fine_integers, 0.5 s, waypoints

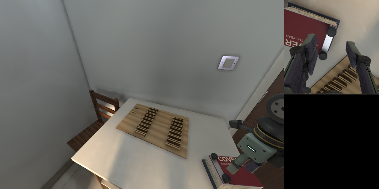R 462 -273 182, 0 0 -100, -44 90 0, 50. Base. Camera 245 18 551, 85 17 -50, 20 -98 0
46157,-27316,18191,-7011,30578,-22,4983,0,0,0

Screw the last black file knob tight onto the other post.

done
